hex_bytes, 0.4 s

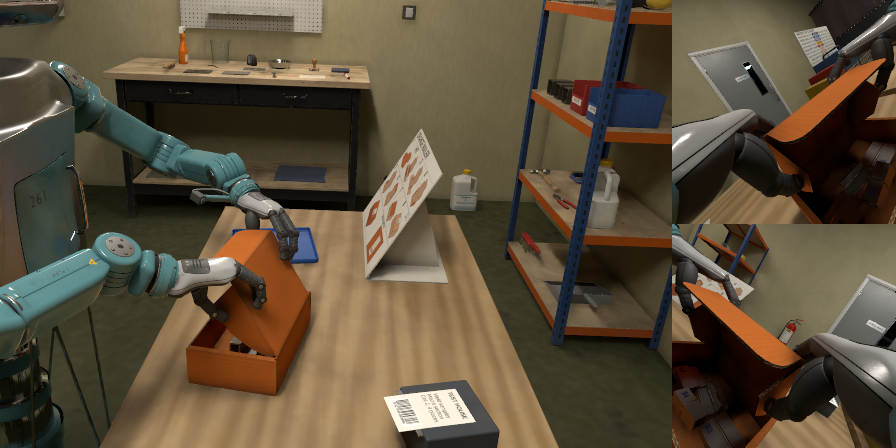R -140 507 873, 39 86 32, 87 -46 18, 44, tips 14 17 124, 21 77 125, 4 76 125. L -102 507 1068, 24 86 -45, -74 46 50, 45, tips 14 -17 124, 21 -77 125, 4 -76 126. Base. Camera 657, 1 38 93, 100 -4 0

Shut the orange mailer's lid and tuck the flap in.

81C6A28DC65075E7488DD8008008007FB7EF80780080080081295E8D99B274D8CD8CD80080080080080F800800800800800800800
